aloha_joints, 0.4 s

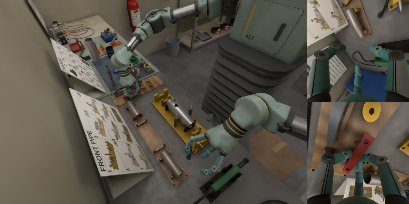R joints 73 44 -95 61 119 -79 -54, 580 -367 24, 0 17 -98, 0 98 17, 13, tips 0 -23 146, 6 9 141, -6 9 141. L joints 78 46 -91 119 69 -86 107, 566 172 166, 57 -7 -82, -82 -5 -57, 68, tips 0 42 147, 36 -21 147, -36 -21 147. Torso joints 485. Base. Camera 764 255 687, -30 -57 -76, -84 53 -7
[1.360, 0.795, -1.588, 2.074, 1.202, -1.507, 1.872, 0.48, 0.000, 0.042, 0.147, 0.036, -0.021, 0.147, -0.036, -0.021, 0.147, 1.280, 0.769, -1.659, 1.060, 2.084, -1.372, -0.937, 0.09, 0.000, -0.023, 0.146, 0.006, 0.009, 0.141, -0.006, 0.009, 0.141, 0.485, 0.000, 0.000, 0.000]

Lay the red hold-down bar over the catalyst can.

[1.360, 0.795, -1.588, 2.075, 1.201, -1.507, 1.873, 0.48, 0.000, 0.042, 0.147, 0.037, -0.021, 0.147, -0.037, -0.021, 0.147, 1.313, 0.788, -1.662, 1.105, 2.093, -1.403, -0.897, 0.00, 0.000, -0.003, 0.137, -0.002, -0.001, 0.134, 0.002, -0.001, 0.134, 0.485, 0.000, 0.000, 0.000]
